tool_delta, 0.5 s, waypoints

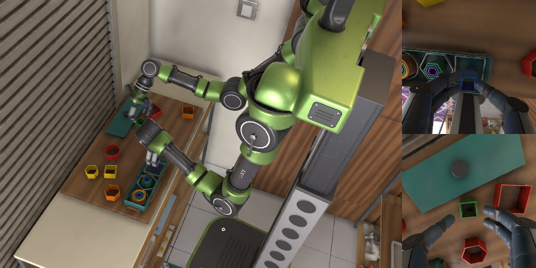R -128 1237 1161, 1 100 3, 63 -3 78, 46, tips 0 -32 145, 12 31 147, -12 31 147. L -47 1229 931, -1 100 -3, 33 3 95, 22, tips 0 19 145, 12 -20 146, -12 -20 146. Base. Camera 2162, 8 75 66, 99 -11 0

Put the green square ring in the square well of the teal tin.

R500499520500500500498t500502500i500498500m500498500 L503502514500500500485t500492497i500507498m500507498 B501501500
